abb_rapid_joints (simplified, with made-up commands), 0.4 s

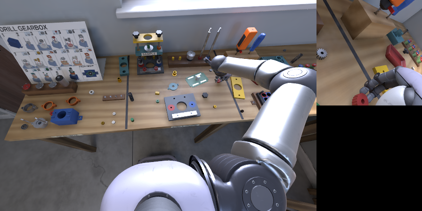R joints 104 50 40 77 69 64 -66, 544 -414 26, 0 0 -100, 25 -97 0, 17, tips 13 24 104, 20 54 105, 5 52 106, -8 33 52. Torso joints 812. Base. Head -6 63. Camera 114 -9 614, 45 -4 -89, -10 -99 0
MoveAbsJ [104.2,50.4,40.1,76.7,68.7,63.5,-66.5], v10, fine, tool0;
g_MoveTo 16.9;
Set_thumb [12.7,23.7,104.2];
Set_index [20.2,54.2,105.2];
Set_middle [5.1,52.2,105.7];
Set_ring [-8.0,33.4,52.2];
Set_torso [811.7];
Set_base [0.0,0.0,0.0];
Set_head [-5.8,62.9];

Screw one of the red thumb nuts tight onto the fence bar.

MoveAbsJ [104.5,50.5,40.1,76.8,68.8,63.7,-66.7], v10, fine, tool0;
g_MoveTo 1.9;
Set_thumb [12.9,30.5,102.6];
Set_index [19.7,51.0,104.5];
Set_middle [5.0,48.2,104.4];
Set_ring [-8.0,34.4,50.0];
Set_base [0.1,0.0,0.0];
Set_head [-5.7,62.8];
